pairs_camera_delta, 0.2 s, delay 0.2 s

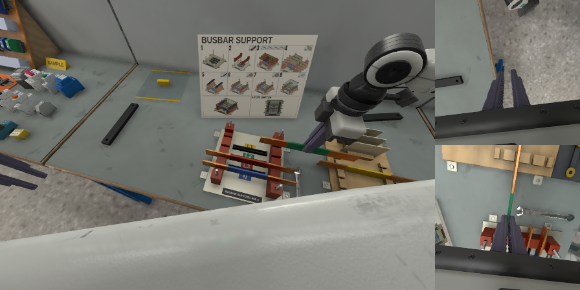R 274 7 455, 1 53 85, -25 82 -51, 5. L -420 78 342, 0 53 85, -25 82 -51, 16. Base. Camera 473, 0 -53 -85

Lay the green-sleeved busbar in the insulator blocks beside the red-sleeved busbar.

R: position x=-108 y=-5 z=+11 rotation rx=+0.3 ry=-0.3 rz=+0.2 grip=-5 | L: position x=+0 y=+0 z=+0 rotation rx=+0.0 ry=+0.1 rz=+0.0 | base forward=+0 left=+0 turn_left=+0.0
